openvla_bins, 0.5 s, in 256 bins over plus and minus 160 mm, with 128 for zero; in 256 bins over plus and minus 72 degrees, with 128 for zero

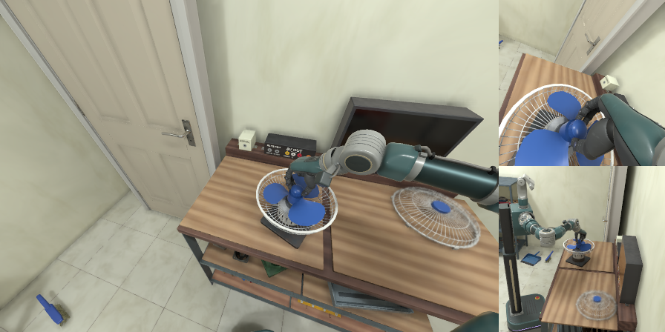R 150 70 521, 0 74 67, -65 -51 56, 27, tips 14 23 124, 24 65 125, 6 65 125, -10 42 56, -22 42 51. Base. Camera 594, 0 -74 -67

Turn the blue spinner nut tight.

129 128 129 127 192 186 32 129 128 127 128 128 128 128 128 128 127 129 128 128 128 128 128 128 128
